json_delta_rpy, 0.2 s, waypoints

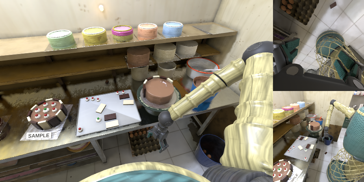R 408 -258 790, -11 22 -97, -96 -26 5, 112. Base. Camera 129 -28 1587, 69 -24 -69, -32 -95 0

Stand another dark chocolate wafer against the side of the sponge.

{"arm": {"position": {"x": -0.8, "y": -0.1, "z": -21.3}, "rotation": {"roll": -0.1, "pitch": 0.0, "yaw": -0.1}}, "base": {"forward": 0.1, "left": 0.0, "turn_left": 0.0}}
